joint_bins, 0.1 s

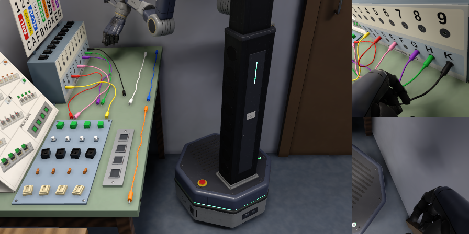R joints 73 -40 3 93 11 -52 -83, 72 -241 694, -50 0 -86, 86 0 -50, 9, tips 18 30 107, 18 65 108, 6 43 74, -10 40 66, -21 39 60. L joints 24 19 -19 77 -28 -99 116, 446 387 860, 22 4 -97, 52 -85 8, 10, tips 17 -29 106, 17 -65 108, 7 -43 74, -10 -41 65, -22 -39 59. Torso joints 692. Base. Camera -1093 826 1531, 73 -37 -58, -47 -88 -4

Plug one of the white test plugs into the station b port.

128 128 128 128 128 128 128 25 128 128 128 128 128 128 128 128 128 128 128 128 128 128 128 129 114 124 141 122 140 114 25 128 128 128 128 128 128 128 128 128 128 129 129 128 128 128 128 128 128 128
